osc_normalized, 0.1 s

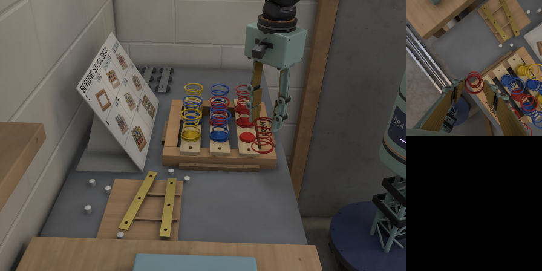R 715 106 1039, 0 2 -100, 47 -88 -2, 59. Base. Camera 1137 931 1575, -24 -80 -55, -96 28 2

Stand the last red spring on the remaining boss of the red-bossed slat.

[-0.005, -0.134, 0.022, 0.000, 0.000, 0.000, 0.37, 0.000, 0.000, 0.000]
